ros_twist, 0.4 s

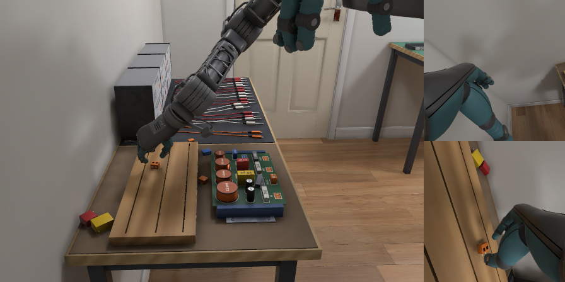R 498 -295 58, -6 -50 -86, 100 0 -7, 19, tips 15 23 124, 16 70 125, 7 44 74, -10 40 66. L 449 243 459, 0 0 -100, -100 0 0, 96, tips 15 12 123, 21 -106 124, 4 -106 125, -13 -107 122. Base. Camera 702 497 514, -38 -81 -45, -90 43 -1

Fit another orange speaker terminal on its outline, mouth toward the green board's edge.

right_twist: {linear: {x: 0.002, y: 0.004, z: 0.004}, angular: {x: -0.42, y: 0.00, z: -0.60}}
right_gripper: {position: 0.019}
right_thumb: {thumb_x: 0.000, thumb_y: 0.000, thumb_z: 0.000}
right_index: {index_x: 0.000, index_y: 0.000, index_z: 0.000}
right_middle: {middle_x: 0.000, middle_y: 0.000, middle_z: 0.000}
right_ring: {ring_x: 0.000, ring_y: 0.000, ring_z: 0.000}
left_twist: {linear: {x: 0.000, y: 0.000, z: 0.000}, angular: {x: 0.00, y: 0.00, z: 0.00}}
left_gripper: {position: 0.096}
left_thumb: {thumb_x: 0.000, thumb_y: 0.000, thumb_z: 0.000}
left_index: {index_x: 0.000, index_y: 0.000, index_z: 0.000}
left_middle: {middle_x: 0.000, middle_y: 0.000, middle_z: 0.000}
left_ring: {ring_x: 0.000, ring_y: 0.000, ring_z: 0.000}
cmd_vel: {linear: {x: 0.000, y: 0.000}, angular: {z: 0.000}}
